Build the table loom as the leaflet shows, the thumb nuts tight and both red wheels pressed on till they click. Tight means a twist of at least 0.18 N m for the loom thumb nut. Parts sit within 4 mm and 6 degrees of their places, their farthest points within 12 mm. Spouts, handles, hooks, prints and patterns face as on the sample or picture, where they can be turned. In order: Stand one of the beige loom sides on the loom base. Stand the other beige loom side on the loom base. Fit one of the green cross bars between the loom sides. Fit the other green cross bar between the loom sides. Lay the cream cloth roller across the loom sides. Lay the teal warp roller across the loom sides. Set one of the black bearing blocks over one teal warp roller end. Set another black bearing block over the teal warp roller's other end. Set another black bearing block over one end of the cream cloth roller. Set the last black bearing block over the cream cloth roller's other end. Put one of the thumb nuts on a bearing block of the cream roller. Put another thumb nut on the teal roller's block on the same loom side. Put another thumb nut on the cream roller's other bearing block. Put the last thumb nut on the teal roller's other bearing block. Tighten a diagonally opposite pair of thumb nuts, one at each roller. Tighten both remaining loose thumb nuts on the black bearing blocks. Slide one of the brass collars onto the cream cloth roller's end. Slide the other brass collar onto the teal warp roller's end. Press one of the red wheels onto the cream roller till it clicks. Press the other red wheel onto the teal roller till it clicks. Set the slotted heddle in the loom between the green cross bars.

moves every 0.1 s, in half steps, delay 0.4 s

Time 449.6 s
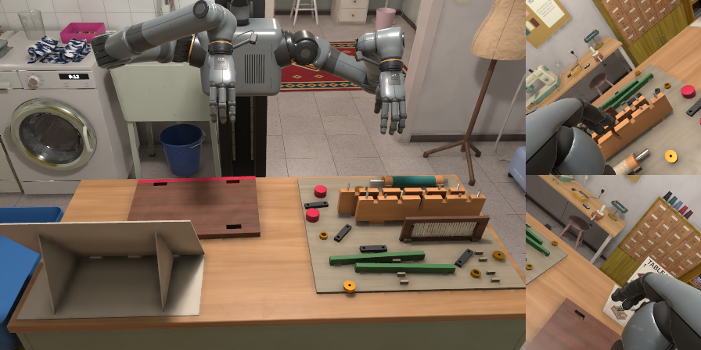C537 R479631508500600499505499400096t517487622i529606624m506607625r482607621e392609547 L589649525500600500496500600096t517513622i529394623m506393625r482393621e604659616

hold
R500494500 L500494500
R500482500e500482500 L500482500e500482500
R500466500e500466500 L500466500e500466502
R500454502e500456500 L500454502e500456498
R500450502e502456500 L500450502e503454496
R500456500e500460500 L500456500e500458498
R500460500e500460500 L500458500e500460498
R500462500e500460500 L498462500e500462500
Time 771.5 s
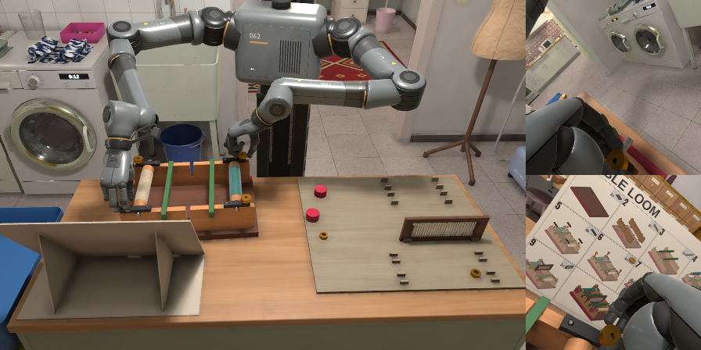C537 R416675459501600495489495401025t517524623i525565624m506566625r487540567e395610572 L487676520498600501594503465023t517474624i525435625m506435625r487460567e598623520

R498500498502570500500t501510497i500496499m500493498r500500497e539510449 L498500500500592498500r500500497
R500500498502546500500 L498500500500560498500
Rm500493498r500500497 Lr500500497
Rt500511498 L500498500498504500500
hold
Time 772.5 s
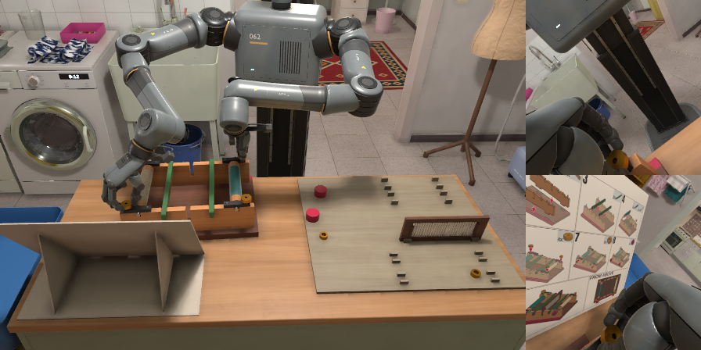C537 R416675458497600496415496447019t517528623i525563624m506565624r487540560e404614558 L487677519500600504504504400021t518473623i525436625m506436624r487460558e569625513

R502496502500482500500t500498500i500502500m500502500 L500494500500482502500t500502500i500498500m500499500
R500496502500460500500t500498500i500503500m500502500 L502496500500452502500t500503500i500498500m500498500e550498504
R502498502500438500500t500496500i500505500m500505500r500500501 L502498502500420500500t500505500i500495500m500495500r500500501
R501498504500428500500t500496500i500505500r500500504 L504498503500406500500t500503501i501494500m500495500r500500505
R499498504500426500500i500505501r500500505 L501500504500404500500r500501506
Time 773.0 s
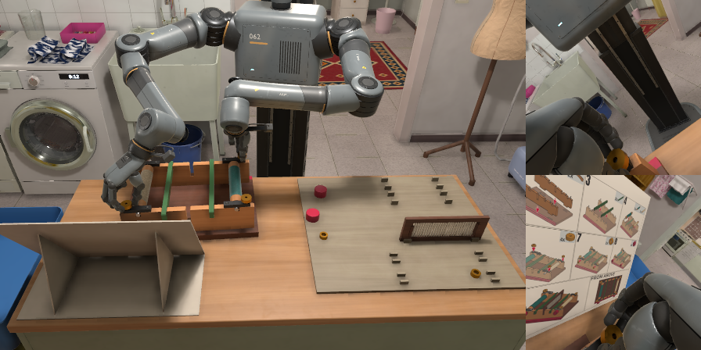C537 R416675458497600496418496444022t517527623i525564624m506567625r487540559e404614559 L487676519500600504508504400024t517474623i525434625m506434625r487460558e569625513

R497498504500426498500r500500505 L501500504500402500500i500498500r500500506e585486525
R498498502498426498500 L500500502500402502500r500500504
R498500502498430500500r500500502 L502502502500408502500i500501500
R497504504498434500500e499478504 L502506502500414502500r500500502
R498502502498452498500 L502506500500438502500
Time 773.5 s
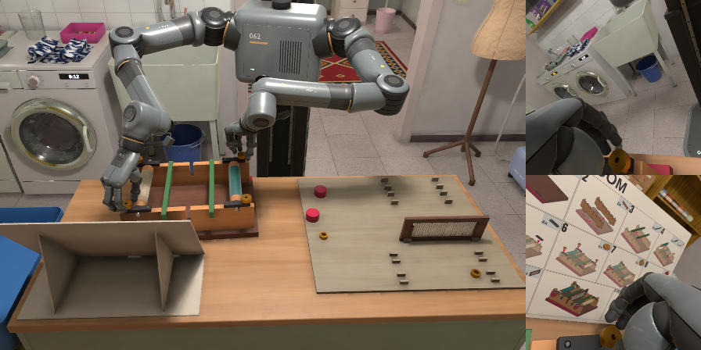C537 R417675459498600496459495409032t517522623i526570624m506572625r487540563e397611569 L487676519498600503570503429034t517479624i526428625m506429625r487460562e589625516

L500502500500472502500
R500500500502496500500 L500500500500494502500
hold
R500500500i500499500m500499500 Lt500498500i500502500m500501500
Rt500504500i499494500m500495500 L500500500500502500500t500493500i499506500m500505500
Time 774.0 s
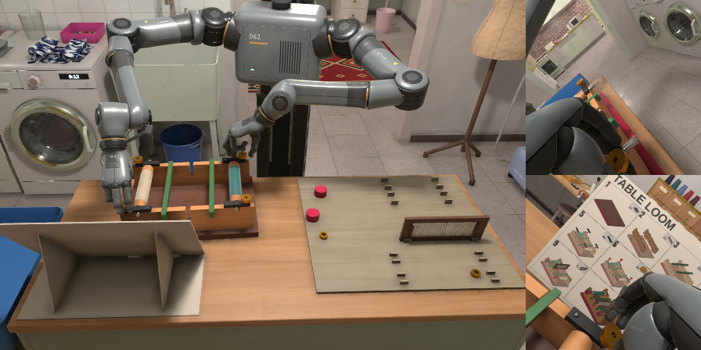C537 R416675459502600494519494402034t517522623i526571625m506572625r487540566e395607572 L487676520496600501600504501034t517478624i526428625m506428625r487460567e602625522

R498502500500504502500 L498502502500504498500
R498500498500510502500t500504500i499494500m500494500 L496500501500508498500t500494500i499506500m500505500
R500500498500516500500t500504501i500496500m500495500 L498498502500516500500t500498500i500502500
R500500498500534500500t500499500i500499500m500499500 L498498502500540500500t500494498i500502499m500501499r500499499
R500500498500554500500t501504499i500497499m500499499 L498498500500570498500t500489497i500504499m500502499r500500497
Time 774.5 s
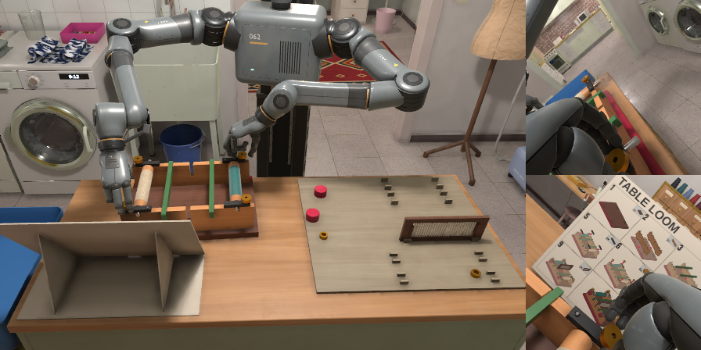C537 R416675459502600495521495402032t517522623i526570625m506571625r487540566e395607571 L487676520495600500600505503030t517477624i526430625m506430625r487460567e603626523

R500500498500566500500t501509497i500495498m500497498r500500497 L498498498500588500500t501486496i500506498m500504498
R500500498498572500500t501512497i500494498m500495497 L496498497502594500500r500500497
R498500498498574502500m500495498r500500497 L496498499502598500500t500486496i499507498m500505498r500500497
R500500498500574502500t501511498i500495499m500494498r500500497 L496498499502598500500r500500497
R498500498500574500500r500500497e532512453 L496500499500598500500m500504499r500500497
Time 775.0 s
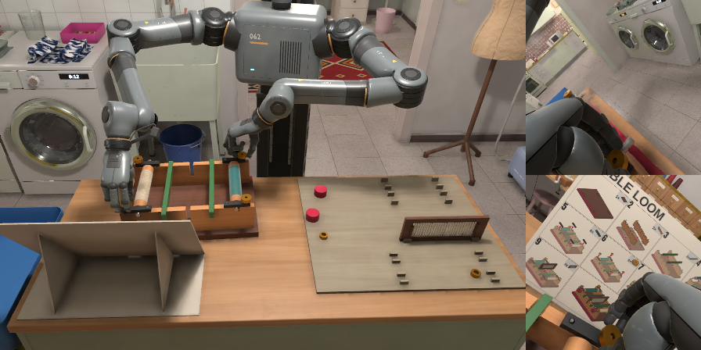C537 R416675459500600495494495400024t516525624i525565625m506566625r487540566e395608571 L487676520497600502596503472023t517473624i525435625m506434624r487460566e599621519

R499500496500574500500t502510498 L496500499500598500500t500487497r500500497
R500500498500556500500r500500497 L496500499500576500500
R500500500500526500500 L496500501500536498500r500499497
hold
Rt502507499i500497500m500496499r500501498
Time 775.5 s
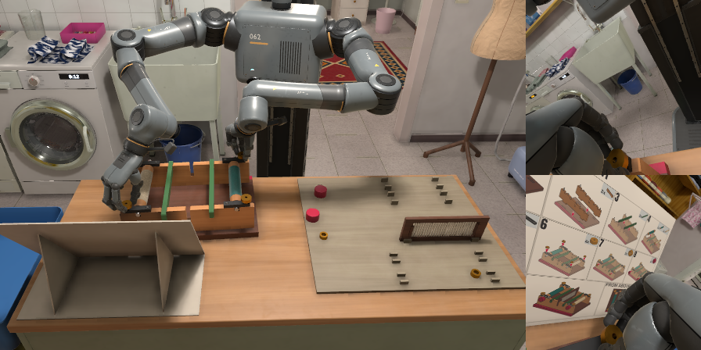C537 R416675458497600496432495427020t516527623i525562624m506565624r487540562e400613563 L487677519499600504537505407021t517472624i525435625m506435624r487460561e578624513

hold
Rt501503499i500498499m500498499r500500499 L498500500t500494498i500504499m500502499
R500500500500498498500t499500500i500500499m500499500r500499501 L498498500500498500500t500500499i500501500m500501500
R502498500500492498500t500499500m500501500 L500496500498494500500t500501500i500499500m500499500
R502496500500486500500t500499500i500501500m500502500 L500494500498486500500t500501500i500498500m500498500
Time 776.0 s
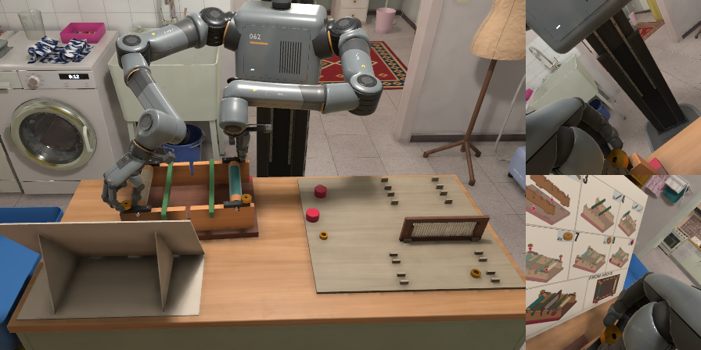C537 R416675458496600497415495447020t516527623i525563625m506565624r487540558e405614558 L487677519501600505503505400021t517472624i525435625m506435624r487459557e568624512

R502496502500470500500t500498500i500502500 L500496500500464500500t500502500i500498500m500497500
R502496502500448500500t500497500i500503500m500503500e470482537 L502498502500432500500t500502500i500497500m500497500e568500508
R501498504500432500500t500495500i501507500m500504500r500500503 L504498503500410500500t500504500i500495500m500496500r500501504
R499498504500426498500m500504500r500500505 L503498505500402500500r500501505e596488519
R499498504498426498500t500498500r500500505 L501500504500402500500i500498500r500501506
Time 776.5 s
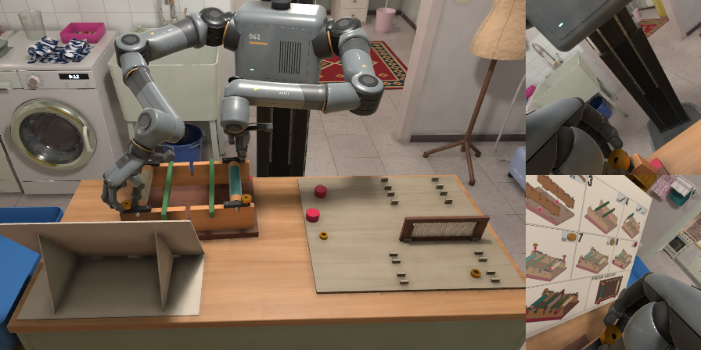C537 R416675458497600497419496442023t516526623i525564624m506567625r487540559e404614559 L487676519500600505508504400025t517474624i525433625m506434624r487459557e570623512

R498496502498426500500r500500505 L499500504498402500500m500499500r500500506
R497500504500428500500i500501500 L502502502498404502500
R497504504500432498500 L502504500500410502500t499500500
R498504502498442498500r500501501 L502506500502424502500
R498502500498468500500e503488495 L500504502500458502500r500500501
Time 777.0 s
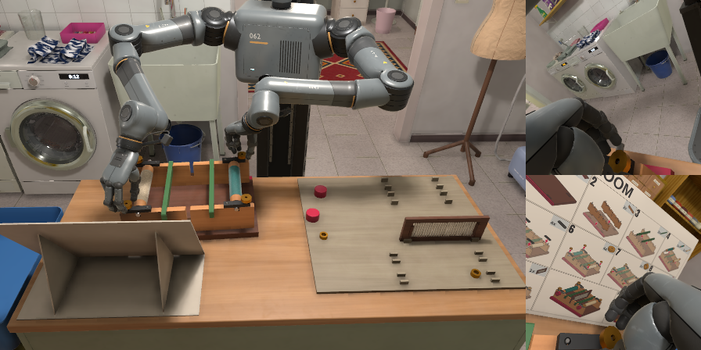C537 R417674458499600495466495406034t516521623i526571624m506571625r487540563e396610569 L487675520498600503577504437033t517478624i526428625m506429624r487460562e591621516

L500502500500488502500
hold
L500500500
hold
hold
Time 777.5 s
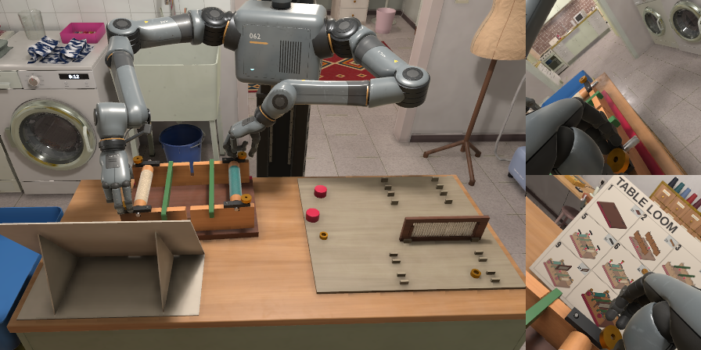C537 R416675459502600494520494402034t516521623i526572624m506572625r487540566e395607571 L487676520496600501600504503034t517478624i526428625m506429624r487460566e602622521

hold
L500498502
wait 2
R502498500t501501500m500499500 L500500502t500499500i500502500m500501500
R502498500500504500500t501505500i500496500m500495500 L498500502498504500500t500495500i499506500m500504500
R500498500500512500500 L498500502498512500500
R500500500500522500500i500496500m500495500 L500498502500524500500t500495500i499506500m500504500
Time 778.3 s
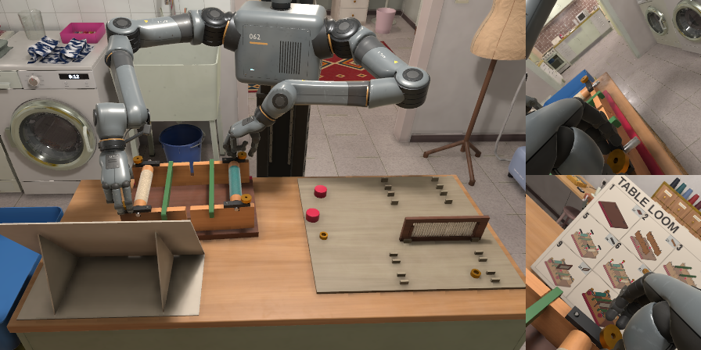C537 R416675459501600495520495402034t516521623i526572624m506572625r487541566e395606571 L487676520496600501600504503034t516478624i526428625m506429624r487460567e602623522

R500500498502542500500t500504500i500496500m500495500 L500498500500550500500t500501500m500504500
R500500498502558500500t500499500i500496500m500499500 L500498498500574500500t500501500m500504500
R503500496500566500500i500498500 L498498498500588500500t501496499i500502499m500501500r500500499
R501500496498572500500t500504499m500497499 L498500500502594500500t501490498i500505499m500502499r500500497
R500500498498574500500t501510498i500498499m500494498r500500497 L500500500502596498500t501486497i500506498m500503498
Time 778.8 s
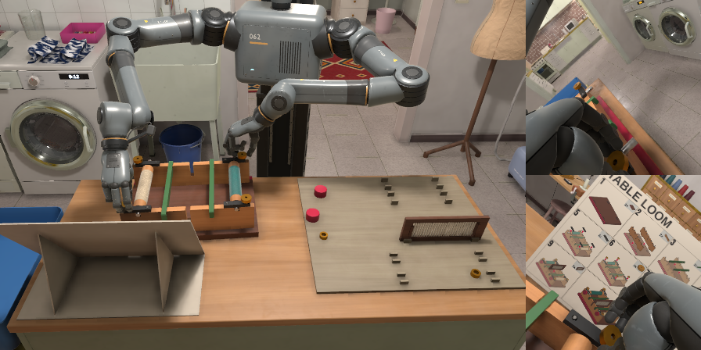C537 R416675459501600495511495401026t517525623i525568624m506567625r487541566e395606572 L487676520496600501600504493025t517475624i525434625m506432624r487460567e601621521

R502502500500574500500t501513497i500496498m500493497 L500500498500598498500r500500497
R500502498502572500500i500496499r500500497e535510450 L498500498500598500500i499507498m500504499r500500497
R500500498502570500500m500492497r500500497 L496500499500594500500r500500497
R500500498500548502500r500500497 L496500499500562498500r500500497
R500500500500520502500 L498500500498524498500r500500497
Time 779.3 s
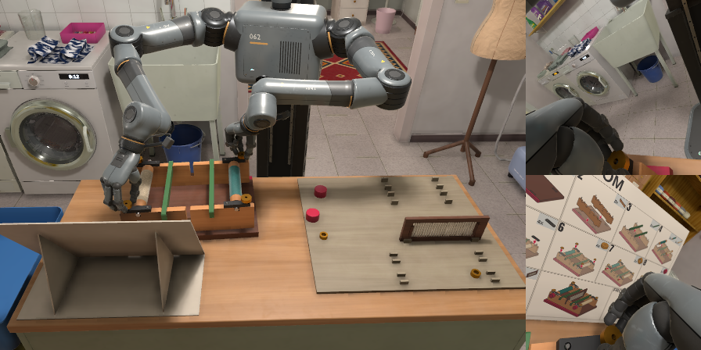C537 R416675458499600495445495417021t517528623i525564624m506566625r487541565e398611567 L487676520498600504557504418021t517473623i525436625m506435624r487460564e587620515

Rr500500497 L498500502498506500500
Lt500488497r500499497
hold
Rt500508498m500493498r500501498 Lt500490497
R500500500500498498500t500503499i500499500m500497499r500501500 L498502500498498500500t500496499i500503499m500501499r500500501
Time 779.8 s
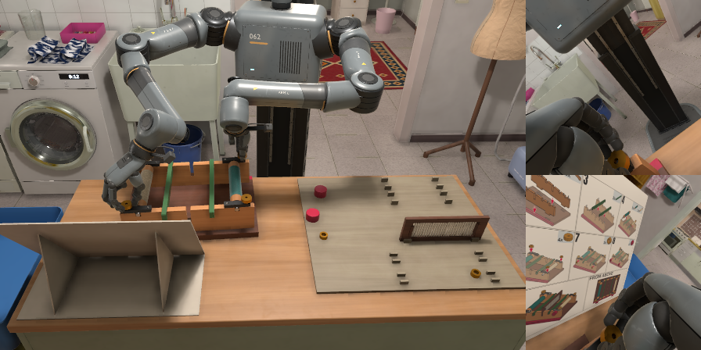C537 R416675458496600496415495447019t517529623i525563624m506566625r487541561e405613558 L487676519500600505504505400020t518473623i525436625m506436624r487460560e569622512

R500502500500496500500t500499500i500501500m500501500r500500501 L496502499498496500500t500501500i500499500m500499500r500501502
R500500500500492500500t500499500 L496500499500490500500t500501500
R500498502500484500500t500498500i500502500m500502500 L498498500500482500500t500502500i500498500m500498500
R500498502500462500500t500498500i500503500m500502500 L500498500498454498500t499502500i500498500m500497500e542496502
R500498502500440500500t500496500i500504500m500504500 L500498502498422498500t499504500i500495500m500495500
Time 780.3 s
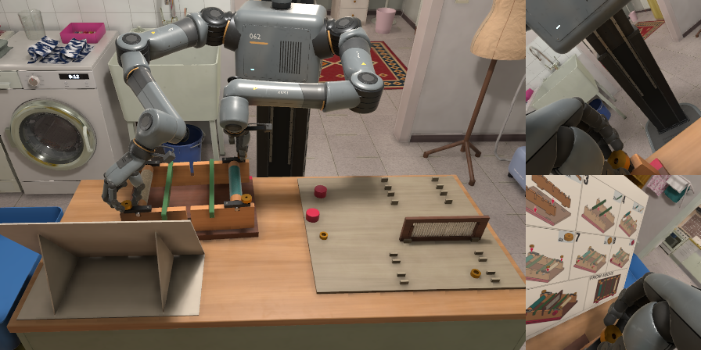C537 R416675458497600497416496446020t517528623i525563624m506566625r487541558e405613558 L487676519500600505504505400021t518473623i525436625m506435624r487459558e568622512

R499496504500430498500 L502498502500406500500t499504500i501493500m500495500r500500503e593492515
R499496504500426498500t500497500 L503498505500402502500t500502500i501495500r500500505
R500498502498426500500t500499500i500502500r500500501 L501500504500404502500t500501500r500500506
R500498502498428500500i500502501r500499504 L500500502500406500500
R498500502500430498500t499499501i500503501r500499505e493476515 L500502502500408500500i500501500r500500503
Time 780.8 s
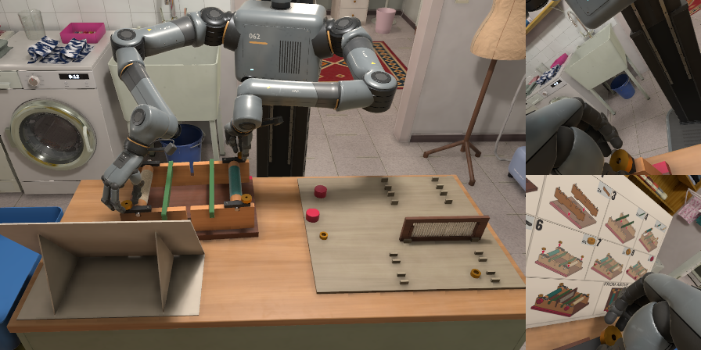C537 R416675458498600496439495421028t518525623i525567624m506570625r487541559e400612563 L486676520499600504546504411030t517477623i525431625m506431624r487460559e578621513

R495504503500432498500r500500505 L502506500500412502500
R498502502498448500500 L502506500499432504500
R500500500498474500500r500500502 L500502500500466502500
hold
Rr500500501 L500500500498498500500
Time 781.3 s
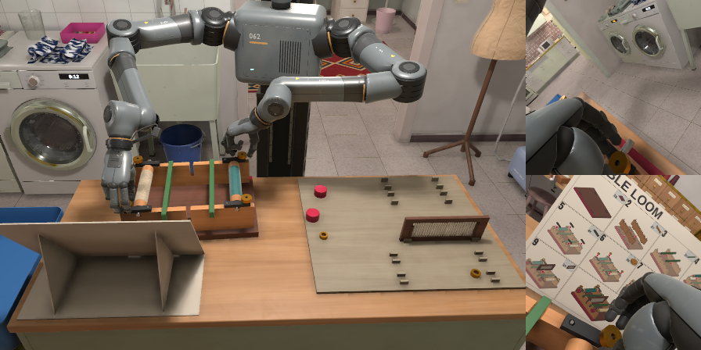C537 R416675459500600495503495400032t517522623i526571625m506571625r487540563e395607571 L486676520497600502598503480034t517479623i526428625m506428624r487460566e598617518

hold
hold
R502500500502502500500t500506500i499494500m500494500 L500500500500502502500t500495500i499506500m500504501
R502502500502506502500 L500500500500506502500
R500500500500512502500t500506500i499494500m500494500 L500498502500512500500i499506500m500504500
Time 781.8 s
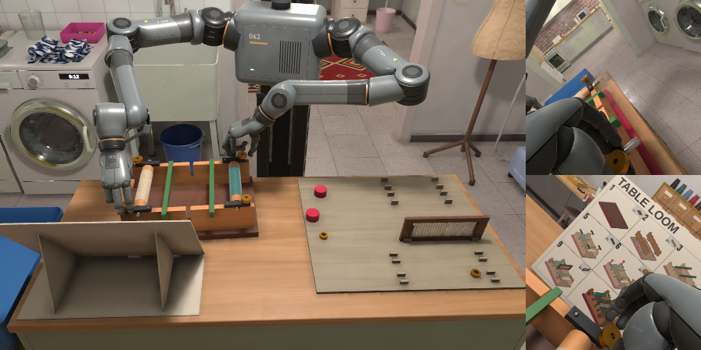C537 R416675459502600495520494402033t517522624i526571625m506571625r487540566e395606571 L486676520496600500600504504034t517479623i526428625m506428624r487460567e602620521

R500498500500522500500t500502499i500498499m500499499 L500496502500524500500t500496500i500504500m500506500
R500500498500540500500t501506498i500498499m500498499r500500499 L500498500500548500500t500499500i500502500m500501500
R503500496500556500500t501510497i500495498m500496498r500500497 L500498498500572498500t500495499i500503499m500502499r500500499
R503498496498564500500t502513497i500494499m500495498 L498498498500586498500t500491498i500504498m500503498r500500497
R501500496498570500500r500500497e512512480 L498498498500594500500t500488497i500505498m500505498
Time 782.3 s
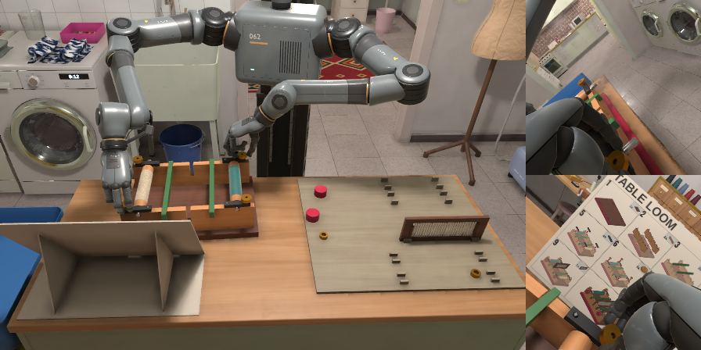C537 R416675459500600495514495401024t516526624i525566625m506566625r487540566e395606571 L487676520495600501600505497025t517475624i525435625m506432625r487460567e602619521

R501500496500574500500m500494498r500500497 L498498500502596502500r500500497
R500498498500574500500 L498500498502598500500t500488497i500505499m500504499r500500497
R500500498500572502500r500500497e532514453 L496500497500598500500r500500497
R498500498500572502500 L494500499500596500500i500506499m500505499r500500497
R500500498500552500500i500494498r500500497 L496500499500568498500r500500497e428496494
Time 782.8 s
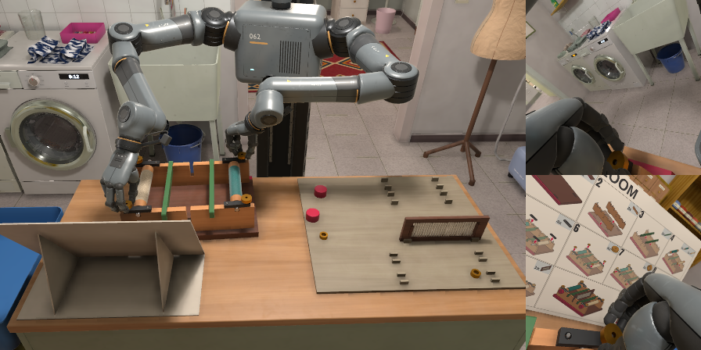C537 R416675459499600495458495409021t516528623i525565625m506566624r487540563e396609569 L487676520497600503572504431021t518473623i525437624m506435624r487460564e591616516

R500500498 L496500501500528498500
R500500500502504500500 L496500501r500499498
Rr500501498
Rt502508498i500497499m500496499
Rt502507498m500497499r500501499 Lt499490497i500505498m500504498r500499499
